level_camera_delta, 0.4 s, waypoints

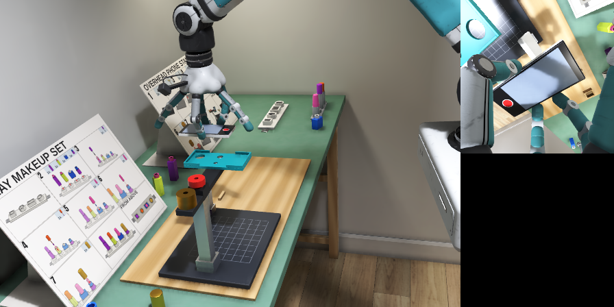R -94 428 1108, 1 100 3, 31 -3 95, 56, tips 0 -45 147, 112 -36 129, 17 25 148, -18 26 148, -111 -36 129. Base. Camera 670, -4 42 91, 100 10 0

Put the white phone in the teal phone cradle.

R520467401499501499486t500508498i500500500m497494498r501497499l500500500 B500500500
